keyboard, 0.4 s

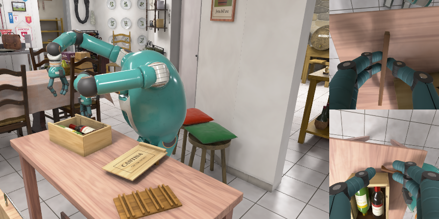R -563 403 1407, 0 100 2, 55 -1 83, 28, tips 0 -23 146, 12 22 146, -12 22 147. L -425 557 1422, 0 100 0, 63 0 -78, 3, tips 0 11 145, 12 -9 147, -12 -10 147. Base. Camera 1441, 1 33 95, 100 -3 0

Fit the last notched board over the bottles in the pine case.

L> d1 r75 q3 j1 x3
